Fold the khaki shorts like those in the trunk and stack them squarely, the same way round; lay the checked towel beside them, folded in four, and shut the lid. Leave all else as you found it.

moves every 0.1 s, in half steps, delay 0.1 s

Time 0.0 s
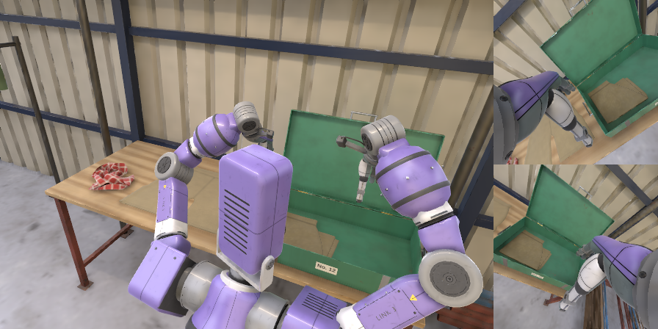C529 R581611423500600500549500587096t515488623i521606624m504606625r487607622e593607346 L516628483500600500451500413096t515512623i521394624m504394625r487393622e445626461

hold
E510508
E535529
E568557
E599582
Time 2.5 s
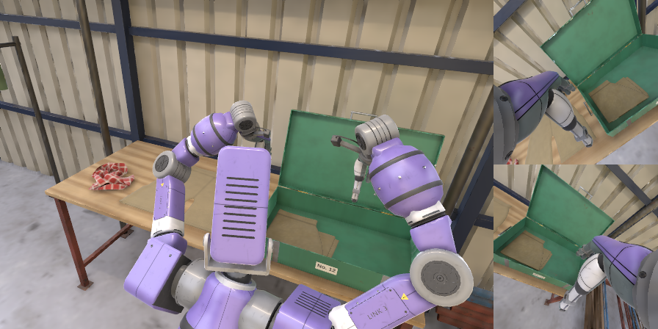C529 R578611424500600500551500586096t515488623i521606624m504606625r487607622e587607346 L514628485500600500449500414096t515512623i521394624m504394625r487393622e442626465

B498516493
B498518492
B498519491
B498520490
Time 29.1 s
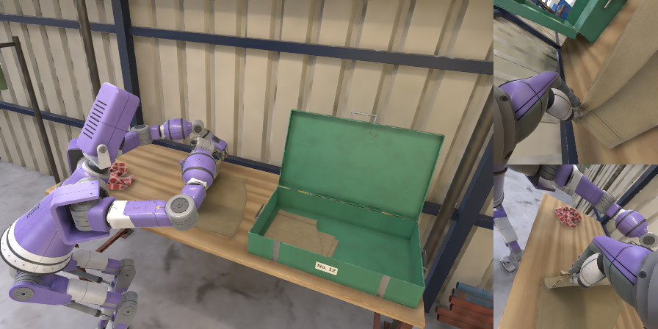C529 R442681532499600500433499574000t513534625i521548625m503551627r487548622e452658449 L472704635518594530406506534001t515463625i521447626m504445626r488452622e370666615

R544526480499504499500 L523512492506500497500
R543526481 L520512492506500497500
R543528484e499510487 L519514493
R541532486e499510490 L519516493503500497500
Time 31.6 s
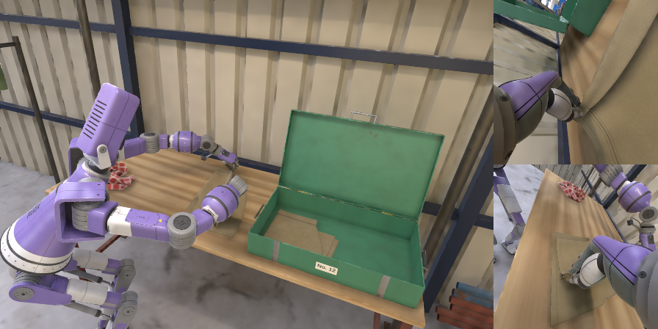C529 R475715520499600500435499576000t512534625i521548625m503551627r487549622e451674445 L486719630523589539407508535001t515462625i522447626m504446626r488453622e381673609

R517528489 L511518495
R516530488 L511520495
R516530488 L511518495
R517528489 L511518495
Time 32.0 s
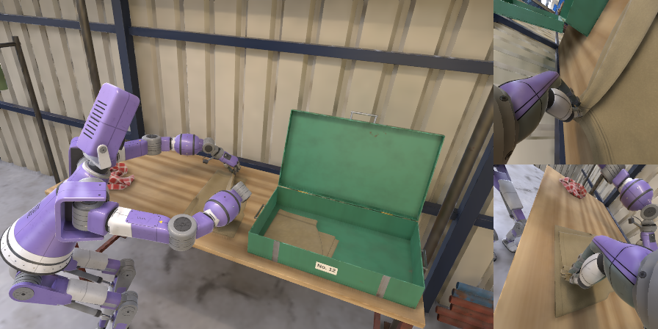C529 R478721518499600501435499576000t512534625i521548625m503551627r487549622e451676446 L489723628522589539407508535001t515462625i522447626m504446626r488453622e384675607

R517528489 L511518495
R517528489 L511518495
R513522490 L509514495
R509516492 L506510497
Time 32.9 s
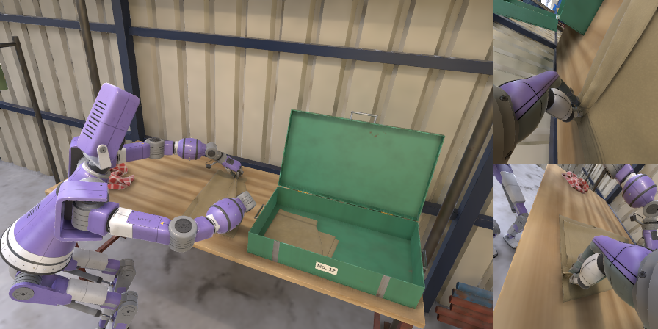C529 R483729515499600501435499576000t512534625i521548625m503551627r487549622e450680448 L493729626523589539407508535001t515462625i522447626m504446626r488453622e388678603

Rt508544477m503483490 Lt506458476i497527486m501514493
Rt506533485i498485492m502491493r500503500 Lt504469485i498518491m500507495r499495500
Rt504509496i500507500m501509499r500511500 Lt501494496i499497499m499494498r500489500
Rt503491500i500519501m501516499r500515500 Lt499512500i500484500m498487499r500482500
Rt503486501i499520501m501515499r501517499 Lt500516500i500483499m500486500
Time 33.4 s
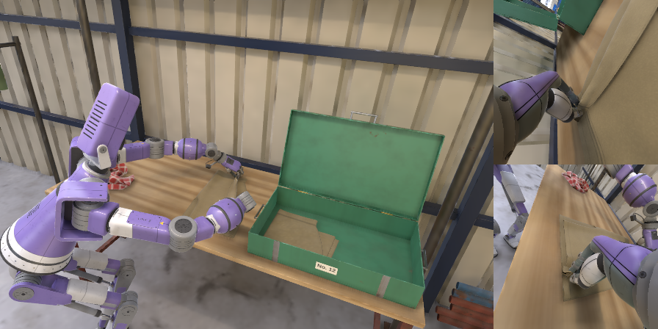C529 R483729515500600500435499576006t514537623i521556625m504560626r487559622e450680448 L492729626522589539407508535008t516462623i521440626m504439625r487442622e388678603

Rt502483501i499517499m500512498r501514499 L500500500t499518501i500486498m500489500r500491499
Rt500493500i500506499m500505499r501507499 Lt500508500i500496499m500496500r500493500
Rt500499500m500501500r500502500 Lt500501500i500501500
Lr500497500
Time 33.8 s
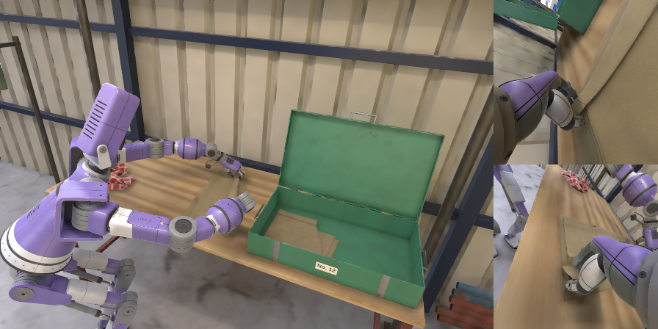C529 R483729515500600500435500576034t515522624i521571625m504571625r488571621e450680448 L492729626523589539407508535035t515478624i521428625m504429625r487431622e388678603

Ri500499500
Rr500499500 Li500501500
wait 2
R504500499500500497500 L504500499499500499500
R510500493497500494500 L507502496497500494500
R516500491495500491500 L513502493496500490500
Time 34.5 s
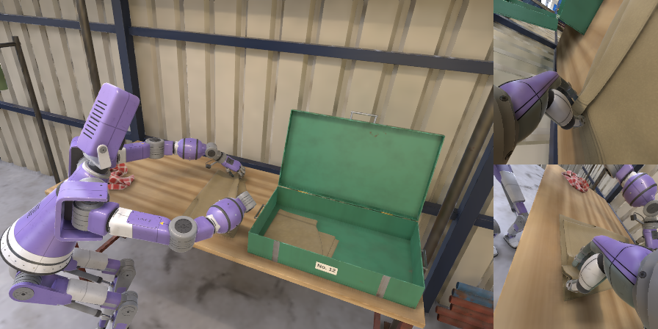C529 R484729515501600500435501576032t515523625i521570625m504570625r488570621e450679448 L493729626523589539407509535032t515477624i521430625m504430625r487429621e388678603

R520498489493500490500 L514500492495500489500
R520498489495500489500 L517500492493500487500
R520500489495500489500 L517502492492500488500
R520500489492500488500e503484500 L517502492493500487500
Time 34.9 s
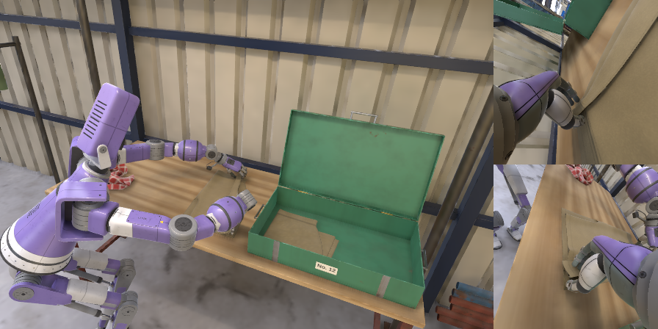C529 R488729512508600496435508576032t515523625i521570625m504570625r488570621e451678448 L496729624530589535408518534032t515477624i521430625m504430625r487429621e388680603

R523498489492500488500 L519500491493500487500
R521498491495500489500 L519500491493500487500
R520500492495500489500 L520500492493500487500
R521498491493500487500 L521500491493500487500
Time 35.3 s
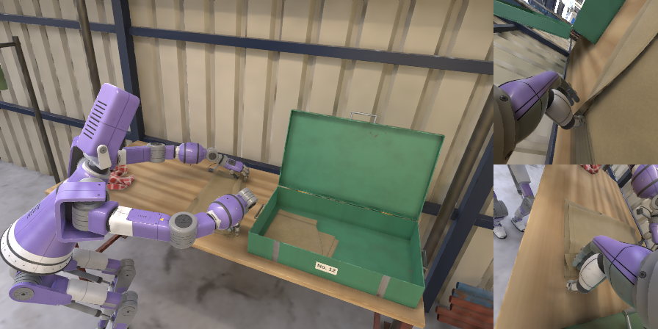C529 R493729510516598491436517575032t515523625i521570625m504570625r488570621e451675448 L500729622538587531410528533032t515477624i521430625m504430625r487429621e390683601

R521498491493500487500 L521500491493500487500
R521498491495500489500 L521498491493500487500
R520500492493500490500 L520498492493500487500
R516500493495500491500 L517498495495500489500
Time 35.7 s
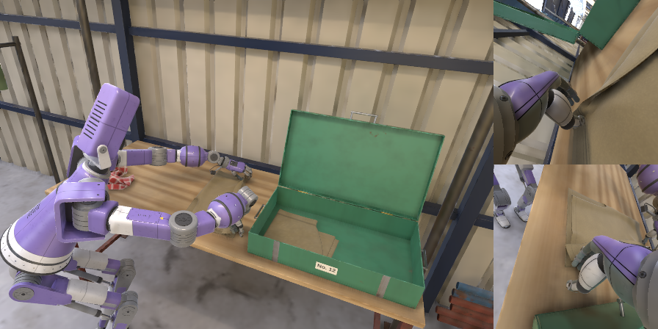C529 R498728508525596487438526574032t515523625i521570625m504570625r488570621e451674448 L505728620546585526413538531032t515477624i521430625m504430625r487429621e392686597

R511498497496500493500 L513500496496500493500
R506498497
hold
hold
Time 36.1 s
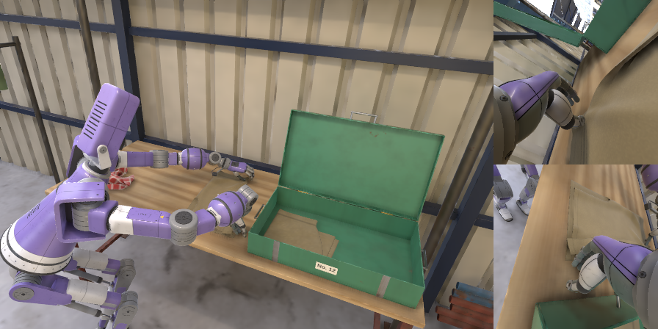C529 R501728507529594483440532573032t515523625i521570625m504570625r488570621e451673449 L508728619551583523415544530032t515477624i521430625m504430625r487429621e395688594

hold
hold
hold
hold
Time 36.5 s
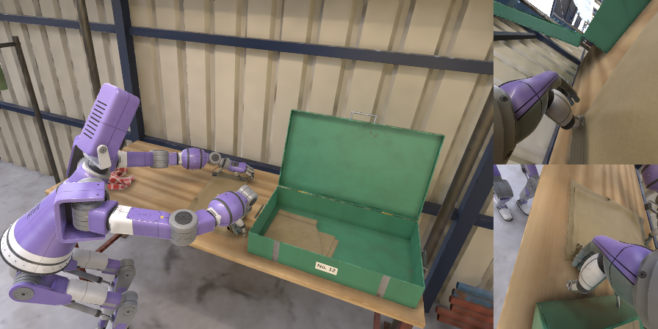C529 R501728506529594483440532573032t515523625i521570625m504570625r488570621e451673449 L508728619551583523415544530032t515477624i521430625m504430625r487429621e395688594

hold
hold
R500480500t500497500i500503500m500503500r500503500 L499482499t500503500i500496500m500497500r500496500
R500456500t500492500i500509500m500509500r500509500 L496462498t500509500i500491500m500491500r500491500e485476525
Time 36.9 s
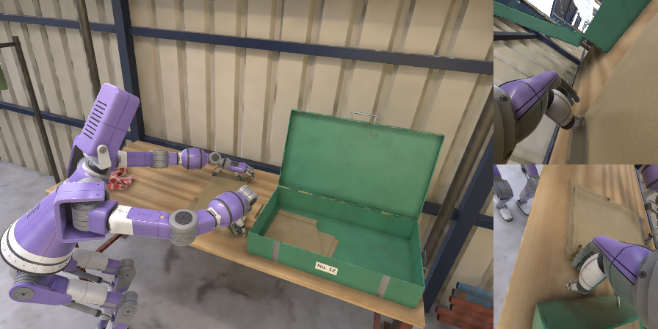C529 R500728506529594483440532573032t515523625i521570625m504570625r488570621e451673449 L508728619551583523415544530032t515477624i521430625m504430625r487429621e395688594

R500432500t500486500i500514500m500514500r500514500 L486442497t500514500i500486500m500486500r500486500e471462542
R500424500t500487500i500513500m500513500r500513500 L478436494t500513500i500487500m500487500r500488500e460456548
R500442503504508504500 L478454494493492507500i500492500e472456537
R501468507507516507500 L483474494487482512500
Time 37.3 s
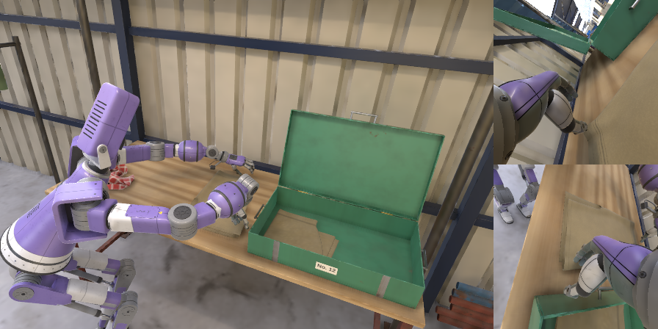C529 R501713507529594484440531574060t515509625i521585625m504585625r488585622e452667449 L505716618551583524415544529061t515491624i521415625m504415625r487415622e389681602

R501482510508518509500 L482484492484478515500
R500480514508518509500 L475482494484476515500
R498480518508518509500 L466482493484476515500
R498480524508520509500 L463482490484478515500
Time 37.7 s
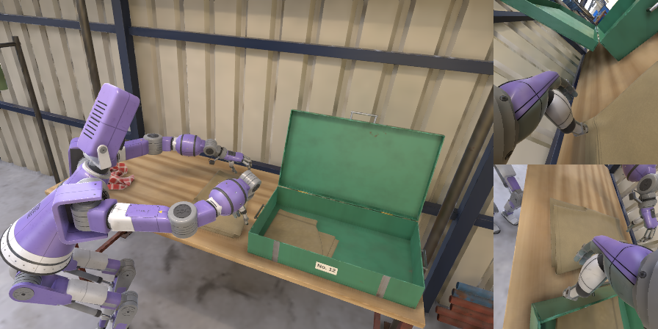C529 R500709509520597486449523583064t515507625i521586625m504587625r488587622e452665449 L499712617537590521407536510065t515493624i521414625m504413625r487413621e386673606

R498482527508520509500 L461484490484478515500
R496482528510518507500 L456484489484476515500
R496482531510518507500 L455484487487476515500
R496484531508518509500e500490511 L454484486487478515500
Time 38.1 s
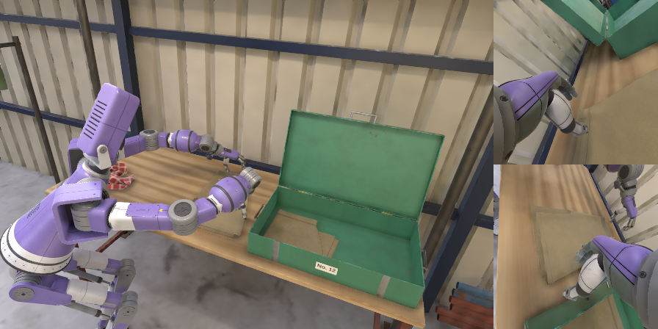C529 R499704516512599491462513592064t515507625i521586625m504587625r488587622e452665452 L488709614522596516404524487065t515493624i521413625m504413625r487413621e380669611

R498486532508518509500 L455488485485478517500
R496488534508518509500 L457490483484478515500
R498490535510520507500 L460492480484478515500
R498492535510520507500 L461494479485478517500e497482503
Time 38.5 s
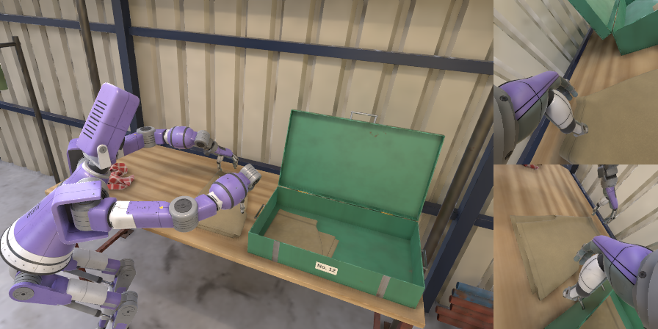C529 R498701524504600496475505597064t515507625i521586625m504587625r488587622e452664455 L478706610510599508406511469065t515493624i521413625m504413625r487413621e376666612

R498494532507518507500 L465496478487476515500
R499498531507518507500 L468496478488476511500
R499500534505520506500 L470498474491474505500
R499502537501520504500 L468500469494472500500
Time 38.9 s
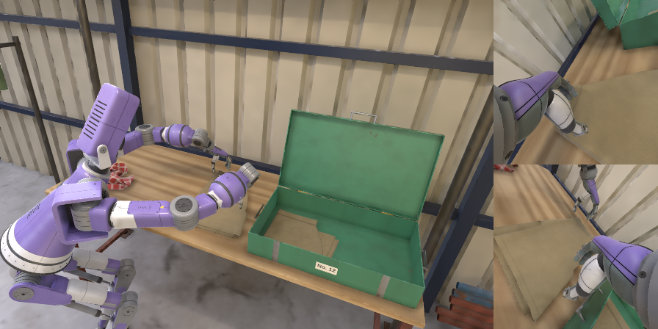C529 R498701530499600501487499599064t515507625i521586625m504587625r488587622e452664457 L471706606501600500411501454065t515493624i521413625m504413625r487413621e376664613

R499502540501520504500 L468500469494470497500
R499504542501520504500 L467502468496470496500
R500506541501520504500 L468502467497470497500
R500506541501520504500 L467502465496470498500e506494497
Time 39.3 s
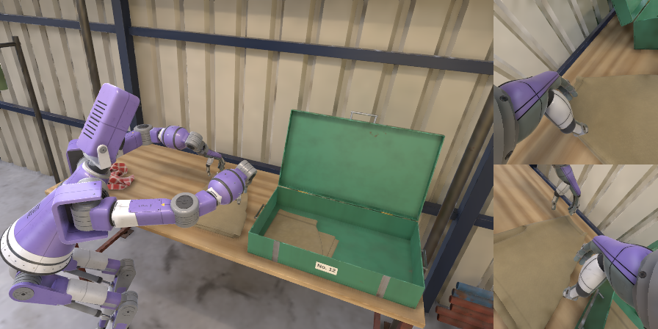C529 R497701540495600502504498600064t515507625i521586625m504587625r488587622e451665463 L464706598505600498426502433065t515493624i521413625m504413625r487413621e374664614

R502510542500520506500 L467502462496470498500e506494497
R502510545500520503500 L469504461497470497500e511498495
R500512547500520503500 L470506460497470497500
R502514545501520504500 L470504460496470498500
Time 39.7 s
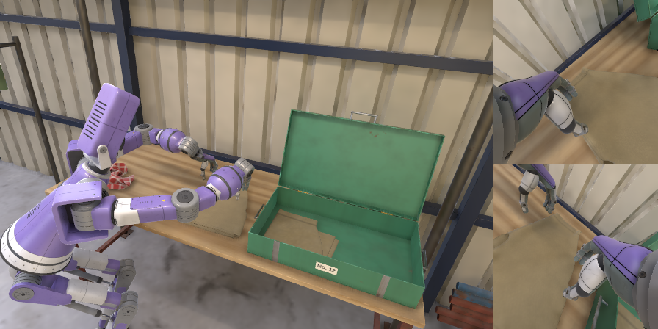C529 R497703549492600502518499598064t515507625i521586625m504587625r488587622e451665468 L457707591508600497441502419065t515493624i521413625m504413625r487413621e375663613

R503516547501520504500e489498546 L470506457496470498500
R503520547500518503500e485496548 L473508457496472498500
R502516537501514501500 L478508465497478497500
R502512526501510501500 L485506476499484499500
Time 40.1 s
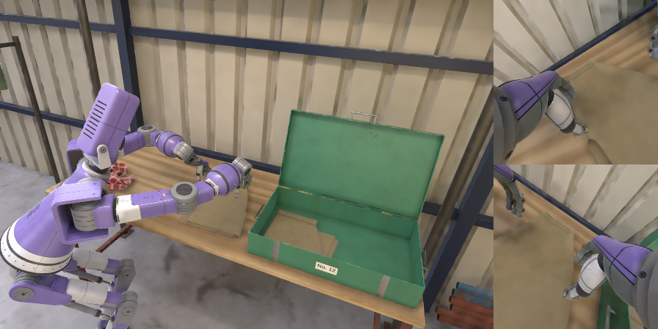C529 R498707559489599504532499595064t515507625i521586625m504587625r488587622e447665480 L451708581511599496461500408065t515493624i521413625m504413625r487413621e380665611

R503506511501506501500 L492502488
R500502506500502500500 L499500496499498501500
hold
L500500500500500500500
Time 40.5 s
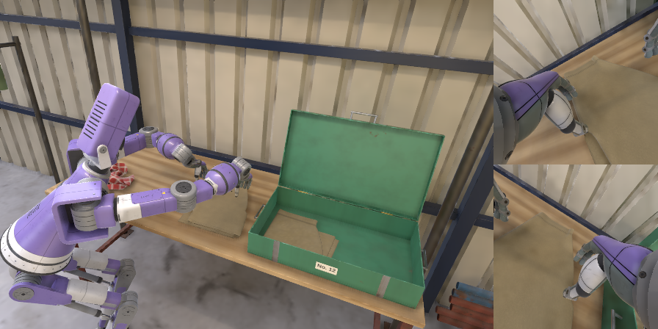C529 R498708561489599505535499594064t515507625i521586625m504587625r488587622e446665482 L450708579512599496465500406065t515493624i521413625m504413625r487413621e381665610

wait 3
B500499501
B500498501
L500502500 B501498501
R500500500500502500500 B501498502
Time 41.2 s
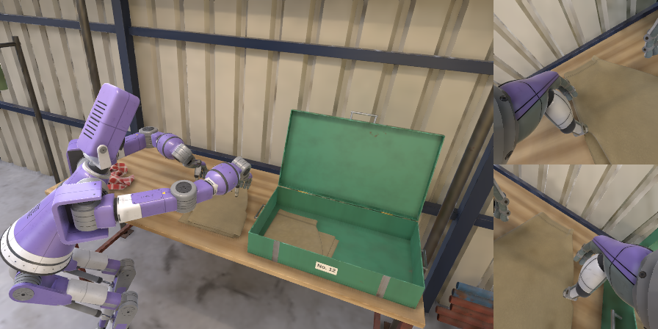C529 R498708561489599505535499594064t515507625i521586625m504587625r488587622e447665482 L450708579512599496465500406065t515493624i521413625m504413625r487413621e381665610

R499500501 L500500503500502500500 B501497502
B500497502
L499498501 B500496502
R499500501500502500500 B501496503
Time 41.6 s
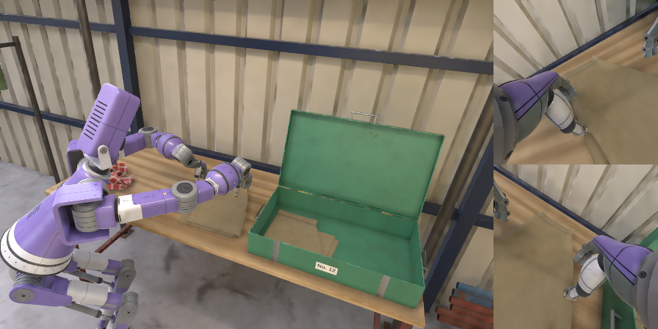C529 R498708561489599505535499594064t515507625i521586625m504587625r488587622e448665481 L450708579512599496465500406065t515493624i521413625m504413625r487413621e380665609

R499500501 L500502503500502500500 B501496503
L500502503 B501495503
R497500500 L497500503 B501495504
R496500498500502500500 L497498503500502500500 B501495504
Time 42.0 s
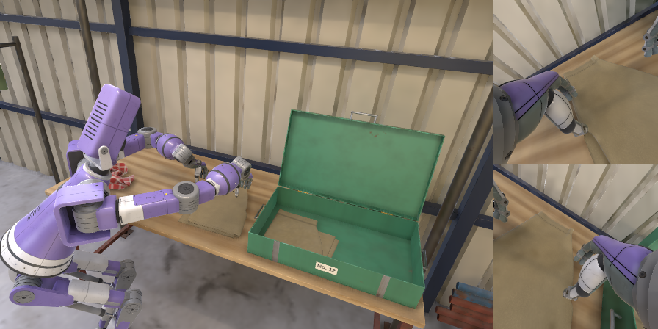C529 R498708561489599505535499594064t515507625i521586625m504587625r488587622e449665480 L450708579512599496465500406065t515493624i521413625m504413625r487413621e380665608

R497500500 L498500504 B502494504
R497500503500502500500 L498500504 B502493504
L500500503500502500500 B501493505
R497500500500502500500 L500500503 B501493505
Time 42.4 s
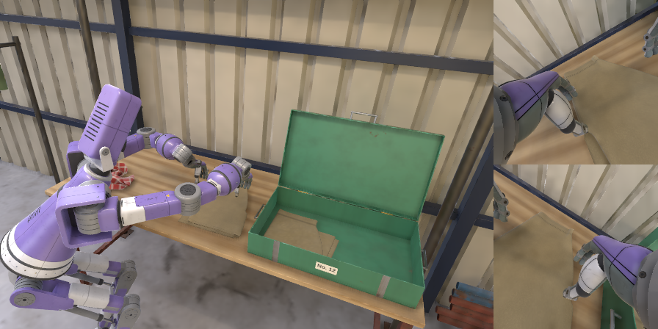C529 R498708561489599505535500594064t515507625i521586625m504587625r488587622e451665478 L450708579512599496465500406065t515493624i521413625m504413625r487413621e379665607

R494498500500502500500 L498500504500502500500 B502493505
R497500500500502500500 L500500506 B502492506
R498502501500502500500 L500500506500502500500 B502492506
R496500501500502500500 L497500505500504500500 B502492506
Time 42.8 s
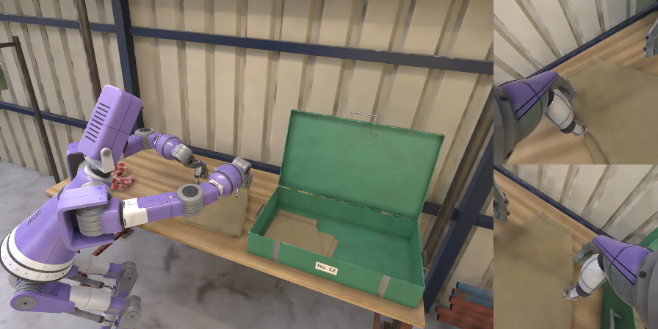C529 R498708561489599505535500594064t515507625i521586625m504587625r488587622e454665476 L450708579512599496465500406065t515493624i521413625m504413625r487413621e378665606

R496500501500504500500 L497500505 B502491506
R496500501 L498500504500502500500 B502491507
R497500500500502500500 L498500504500502500500 B502490507
R496500501500502500500 L498500507500504500500 B502490507
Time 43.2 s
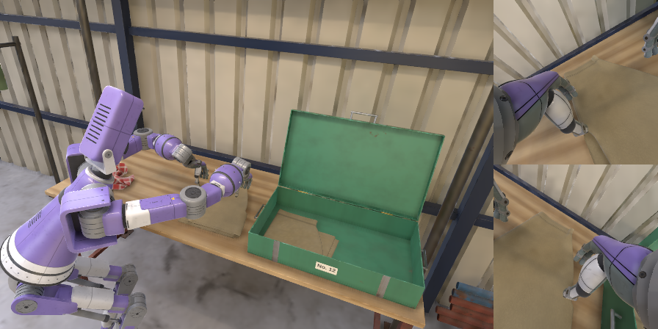C529 R498708561489599505535500594064t515507625i521586625m504587625r488587622e456665474 L450708579512599496465500406065t515493624i521413625m504413625r487413621e376665604

R496500501500504500500 L498500507 B502490507
R497500500 L498500507500502500500 B502489507
R496498501500502500500 L498500507500504500500 B502489508
R496500501500504500500 L498500504 B503489508
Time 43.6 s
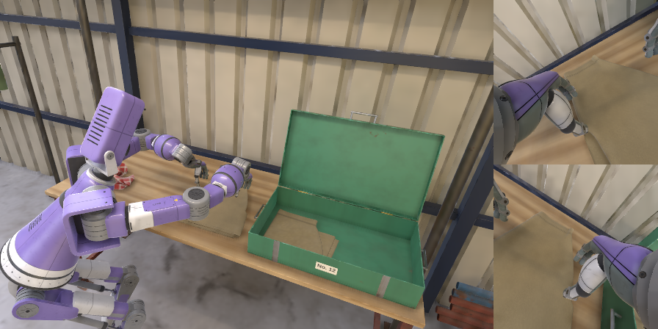C529 R498708561489599505535500594064t515507625i521586625m504587625r488587622e460665471 L450708579511599496465500406065t515493624i521413625m504413625r487413621e374666601

R494500502 L498500507500504500500 B503488508
R496500501500504500500 L498500507 B503488508
R496498501 L498500507500504500500 B503488509
R496500501500504500500 L498500507 B503488509
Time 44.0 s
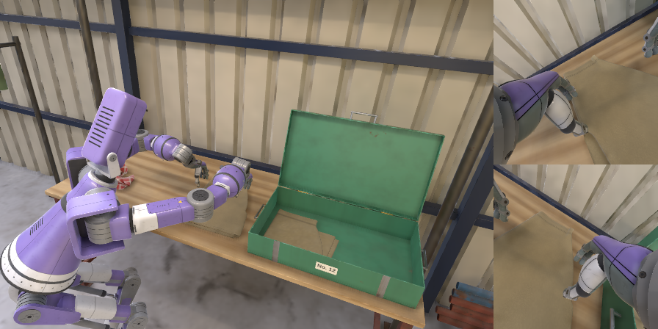C529 R498708561489599505535499594064t515507625i521586625m504587625r488587622e464664469 L450708579511599496465500406065t515493624i521413625m504413625r487413621e372666598

R494500502 L496500508500504500500 B502487509
R497500500500504500500 L498500507500504500500 B502487509
R494500499 L496500508500504500500 B503486509
R494500502500504500500 L496500508 B503486509
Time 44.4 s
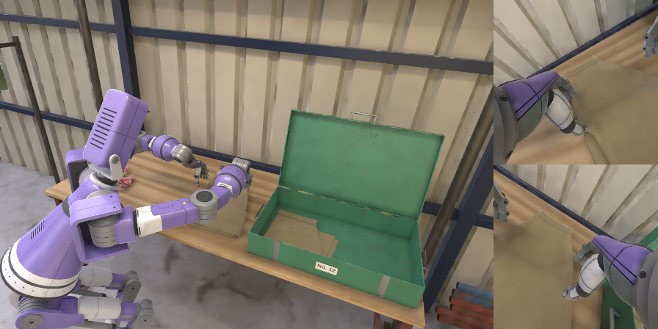C529 R498708560489599505535500594064t515507625i521586625m504587625r488587622e468664466 L450708579511599496465500407065t515493624i521413625m504413625r487413621e370666595

R497500502501504502500 L497500507500504500500 B503486510
R494500502500504500500 L497500507500504500500 B503486510
R493500500500504500500 L498500508500504500500 B504486510
R494500502500504500500 L497500509500504500500 B504486510
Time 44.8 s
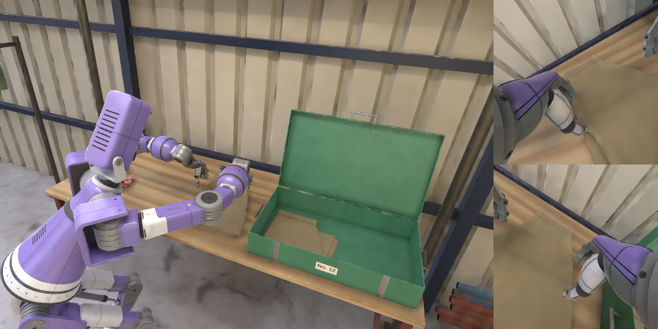C529 R498708560489599505535499594064t515507625i521586625m504587625r488587622e473664464 L450708579511599496465500406065t515493624i521413625m504413625r487413621e368666591

R494502502500504500500 L497500509500504500500 B503485511
R492500503500504500500 L497500509500504500500 B503485511
R493498500500504500500 L497500507500504500500 B503485511
R496500500500504500500 L498500508500504500500 B504485511
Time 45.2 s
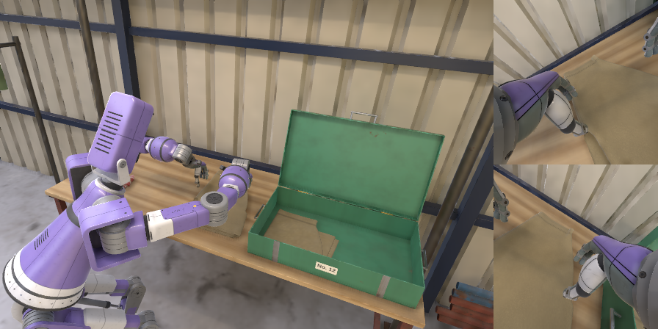C529 R498708560489599505535499594064t515507625i521586625m504587625r488587622e477663463 L450708579511599496465500406065t515493624i521413625m504413625r487413621e366666587

R494502501500504500500 L496500509500504500500 B504484511
R496500500500506500500 L496500509500506500500 B503484511
R494500501 L496500509500506500500 B503484511
R494498501500504500500e500490500 L496500509500504500500 B504484511
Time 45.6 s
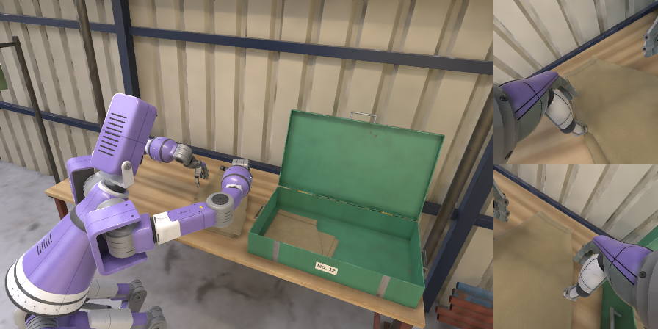C529 R498708560489599505535499594064t515507625i521586625m504587625r488587622e481663462 L450708578511599496464500407065t515493624i521413625m504413625r487413621e365666584

R492500502500506500500 L497502511500504500500 B504483511
R494500501 L498500508500504500500 B504483512
R494500501500504500500 L495498507500504500500e487492500 B504484512
R494500501500506500500 L495500512500504500500 B504484512
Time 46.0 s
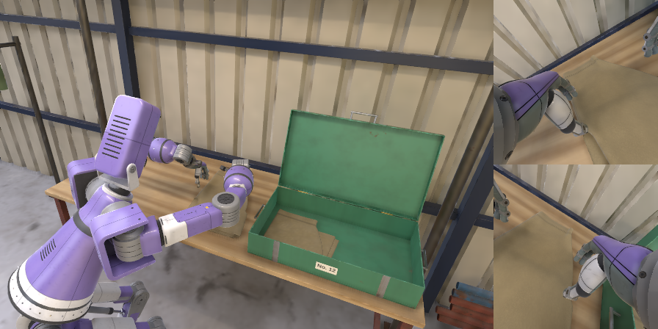C529 R498708560489599505535499594064t515507625i521586625m504587625r488587622e486662460 L450708578511599496465500406065t515493624i521413625m504413625r487413621e363666578

R492502502 L498500513500506500500 B503483512
R494502501500504500500 L497500508500506500500 B503483512
R494498501500506500500 L497498508500504500500 B504483512
R492500502 L496500511500504500500 B504483512
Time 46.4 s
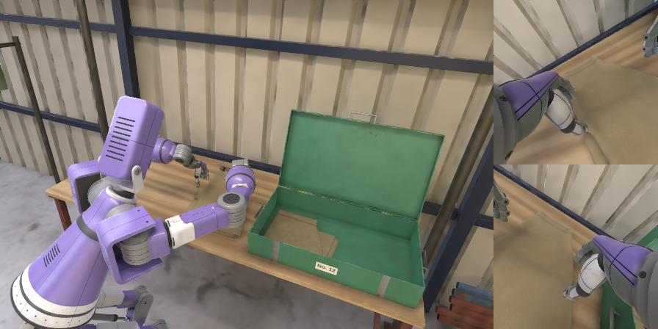C529 R498708560489599505536499593064t515507625i521586625m504587625r488587622e492661460 L450708578511599496464500407065t515493624i521413625m504413625r487413621e361665572

R493502503500504500500 L496502511500504500500 B504482512
R494500501500506500500 L495500509500506500500 B504482512
R494498501500506500500 L495500509500506500500 B504483512
R494500501500504500500 L496500511500504500500 B504483512
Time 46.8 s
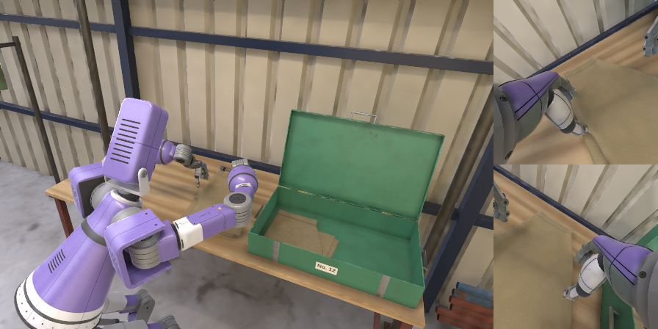C529 R499708560489599505536499593064t515507625i521586625m504587625r488587622e497660459 L450708578511599496464500407065t515493624i521413625m504413625r487413621e361665567

R493500503500504500500 L496500511499504498500 B504483512
R494500500500506500500 L498500510500504500500 B504483512
R492500501 L497500510500506500500 B504483512
R493500503500504500500 L497500510500506500500 B504482513
